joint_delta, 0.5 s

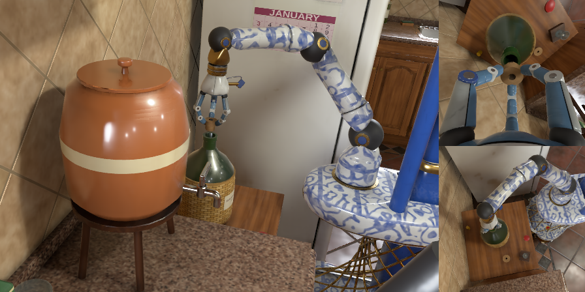R joints 19 37 59 69 -29 86 -62, 562 142 373, 4 5 -100, -11 99 5, 34, tips 0 -25 146, 22 13 146, -21 12 146. Torso joints 455. Base. Camera 343 1416 959, 13 -88 -47, -98 -18 8

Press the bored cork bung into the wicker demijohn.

R491506486525485485511485t500513495i485491493m516491492 B500500500
